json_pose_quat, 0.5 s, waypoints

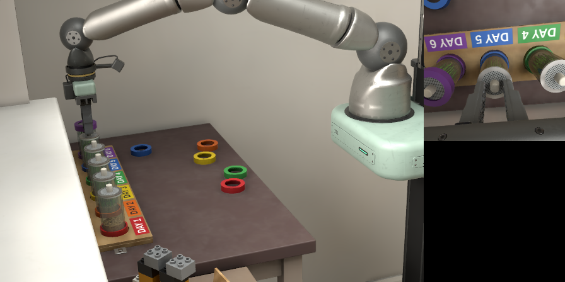R 726 -153 121, 0 0 -100, 0 100 0, 22. Camera 842 1422 659, -24 -90 -36, -96 28 -5
{"arm": {"position": [0.726, -0.153, 0.121], "rotation": [0.001, 0.001, 1.000, 0.001], "gripper": 0.022}}

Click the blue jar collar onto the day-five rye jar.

{"arm": {"position": [0.674, -0.190, 0.131], "rotation": [0.002, 0.000, 1.000, 0.000], "gripper": 0.069}}
